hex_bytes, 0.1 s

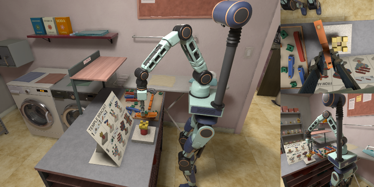R -5 673 913, 0 100 0, 0 0 -100, 19. Base. Camera 844, -2 50 87, 100 3 0

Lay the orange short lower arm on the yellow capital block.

7DB88F80C7FF7F5886EDA800800800
